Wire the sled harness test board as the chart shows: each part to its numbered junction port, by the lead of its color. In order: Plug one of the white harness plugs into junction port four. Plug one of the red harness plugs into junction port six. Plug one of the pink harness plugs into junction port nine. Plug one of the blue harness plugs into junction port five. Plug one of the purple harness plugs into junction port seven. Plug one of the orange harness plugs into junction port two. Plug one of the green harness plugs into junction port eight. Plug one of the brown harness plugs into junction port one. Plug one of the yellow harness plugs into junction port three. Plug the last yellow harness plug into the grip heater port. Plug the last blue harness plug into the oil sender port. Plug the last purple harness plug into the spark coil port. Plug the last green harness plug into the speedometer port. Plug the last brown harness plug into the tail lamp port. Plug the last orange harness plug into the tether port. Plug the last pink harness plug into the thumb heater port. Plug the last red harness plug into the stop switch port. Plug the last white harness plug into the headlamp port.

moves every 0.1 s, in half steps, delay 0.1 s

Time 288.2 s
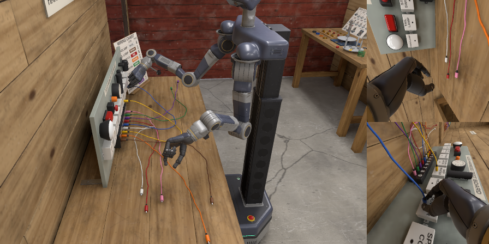C531 R414684666425566494508500400006t516532624i516560626m507546563r490543556l478542551e509671660 L484686481471564429593500462012t515473625i515434625m506456575r490460566l479460559e567690552

hold
Rt500499500i500503499m500498504r500499502l501498502
Rt499500500m500497505r500498506l501498503
Ri500501499m500499505r500499504l501498506
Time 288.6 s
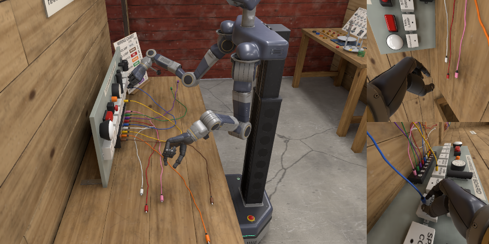C531 R414684666425566494508500400008t516530624i515563625m507544566r490542558l479540553e509671660 L484686481471564429593500462012t515473625i515434625m506456575r490460566l479460559e567690552

Rm500500503r500499503l500499505
Rm499500502r500500502
Rm499500502l500500502
Rm500500502r500500502l500500502
Rm500500502r500500502
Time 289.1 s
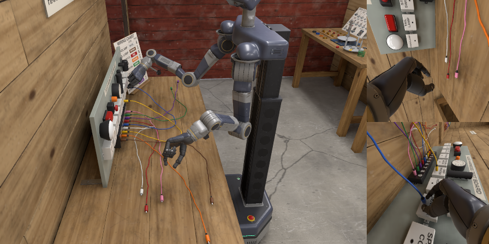C531 R414684666425566494508500400008t515530624i515564625m506543570r490541563l479539559e509671660 L484686481471564429593500462012t515473625i515434625m506456575r490460566l479460559e567690552

R504500501m500500502
R509506501498500503500m500500502r500500502
R513510502498502506500m500500502
R510508502m500500502
Rm500500502r500499501
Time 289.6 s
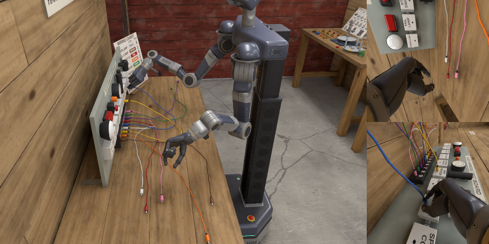C531 R416686666424565494507499400008t515530624i515564625m507543572r490541565l478539559e512673660 L484686481471564429593500462012t515473625i515434625m506456575r490460566l479460559e567690552

hold
Rt500504500i500497500
Rt499505500m500501501
R503498500i500496500
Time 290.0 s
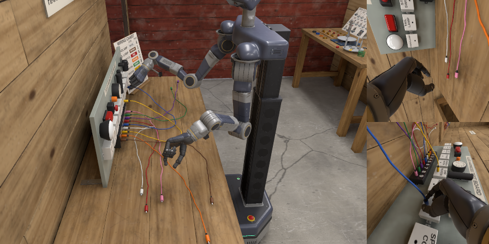C531 R416686666424564494507499400004t515533624i515562625m507543574r490540566l478539559e512673660 L484686481471564429593500462012t515473625i515434625m506456575r490460566l479460559e567690552

Rt500505500i501496500
Rt500499500i500496500
Rt501507497i501494498
Rt502520492i503482493m500500497r500500498l501500498
Rt504533485i506472486r500500497
